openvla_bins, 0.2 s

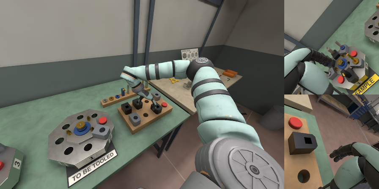R 23 65 545, -9 79 61, 95 25 -19, 75, tips 13 -5 104, 20 83 105, 6 83 105. L -399 177 -9, -8 79 61, 58 53 -62, 81, tips 13 10 103, 18 -89 104, 3 -90 105. Base. Head -36 31. Camera 1368, 8 -79 -61

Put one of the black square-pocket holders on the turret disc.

149 124 144 124 164 154 237 128 128 128 128 128 128 128 128 128 128 128 128 128 128 128 255 128 128 128 128 128 128 128 128 128 128 128 128 128 128
